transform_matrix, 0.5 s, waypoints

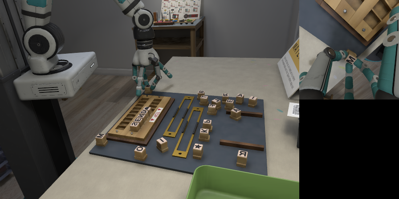R 411 39 35, -1 -7 -100, -87 50 -3, 20, tips 0 -19 146, 110 -36 132, 11 16 147, -10 13 146, -109 -36 132. Base. Camera 523 -822 408, -12 89 -45, 99 8 -10
matrix: -0.499 -0.866 -0.012 0.411 -0.864 0.499 -0.074 0.039 0.070 -0.027 -0.997 0.035; gripper: 0.020; thumb: 0.000 -0.019 0.146; index: 0.110 -0.036 0.132; middle: 0.011 0.016 0.147; ring: -0.010 0.013 0.146; little: -0.109 -0.036 0.132
base: 0.000 0.000 0.000

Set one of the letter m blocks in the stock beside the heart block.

matrix: -0.499 -0.866 -0.011 0.411 -0.864 0.499 -0.073 0.034 0.069 -0.027 -0.997 0.066; gripper: 0.018; thumb: 0.000 -0.017 0.146; middle: 0.011 0.014 0.146
